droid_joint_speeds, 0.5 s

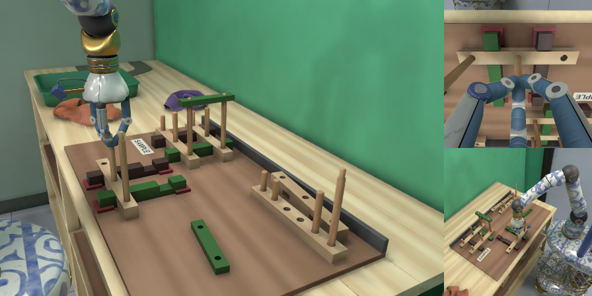R joints -24 17 20 112 -8 52 -12, 365 271 138, 0 0 -100, 49 87 0, 0, tips 0 -5 146, 7 5 147, -6 5 147. Torso joints 488. Base. Camera 195 -541 472, 44 81 -40, 88 -47 2

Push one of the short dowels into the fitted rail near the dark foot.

[0.12, 0.00, -0.04, -0.15, 0.03, 0.15, -0.15, 0.82, 0.000, -0.064, 0.021, 0.067, 0.037, 0.032, -0.068, 0.039, 0.032, 0.001, 0.000, 0.000, 0.000]
